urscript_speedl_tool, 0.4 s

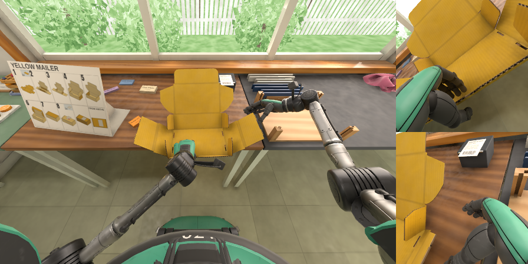R 260 458 455, -72 63 -27, -17 21 96, 96, tips 15 -12 123, 21 106 124, 4 106 125, -13 107 122, -28 104 102. L -31 496 258, 0 99 13, 4 13 -99, 30, tips 15 -24 124, 21 -70 125, 4 -70 125, -12 -70 122, -28 -72 109. Base. Head 0 45. Camera 1300, 0 79 62, 100 0 0

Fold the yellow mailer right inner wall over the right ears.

speedl(in_tool([0.000, 0.000, 0.000, 0.00, 0.00, 0.00]), a=5) # right
rq_move(0) # right
set_thumb([0.000, 0.000, 0.000]) # right
set_index([0.000, 0.000, 0.000]) # right
set_middle([0.000, 0.000, 0.000]) # right
set_ring([0.000, 0.000, 0.000]) # right
set_little([0.000, 0.000, 0.000]) # right
speedl(in_tool([0.000, -0.013, 0.008, -0.47, -0.02, 0.00]), a=5) # left
rq_move(201) # left
set_thumb([0.000, -0.013, 0.000]) # left
set_index([0.000, 0.013, 0.000]) # left
set_middle([0.000, 0.013, 0.000]) # left
set_ring([0.000, 0.015, 0.000]) # left
set_little([0.000, 0.012, 0.000]) # left
set_base([0.000, 0.000, 0.000])
set_head([0.00, 0.00])
